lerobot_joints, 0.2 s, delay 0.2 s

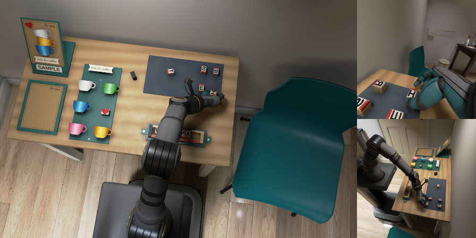R joints 9 35 3 111 84 -39 7, 552 -164 842, 62 -8 -78, -12 -99 0, 20, tips 13 16 104, 13 62 105, 5 36 62. Torso joints 499. Base. Camera 122 -77 2068, 25 2 -97, 13 -99 1
{"j1.pos": 9.2, "j2.pos": 34.6, "j3.pos": 3.0, "j4.pos": 110.9, "j5.pos": 83.6, "j6.pos": -38.9, "j7.pos": 7.0, "grip.pos": 25, "thumb_x.pos": 12.6, "thumb_y.pos": 16.2, "thumb_z.pos": 104.5, "index_x.pos": 12.8, "index_y.pos": 61.8, "index_z.pos": 105.3, "middle_x.pos": 5.4, "middle_y.pos": 36.4, "middle_z.pos": 61.9, "t1.pos": 499.1, "forward.pos": 0.0, "left.pos": 0.0, "turn_left.pos": 0.0}

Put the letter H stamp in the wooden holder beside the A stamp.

{"j1.pos": 8.9, "j2.pos": 36.9, "j3.pos": 2.6, "j4.pos": 110.4, "j5.pos": 81.1, "j6.pos": -39.0, "j7.pos": 10.2, "grip.pos": 15, "thumb_x.pos": 12.6, "thumb_y.pos": 22.5, "thumb_z.pos": 104.5, "index_x.pos": 12.9, "index_y.pos": 55.4, "index_z.pos": 105.4, "middle_x.pos": 5.4, "middle_y.pos": 36.5, "middle_z.pos": 62.0, "t1.pos": 499.1, "forward.pos": 0.0, "left.pos": -0.1, "turn_left.pos": 0.0}
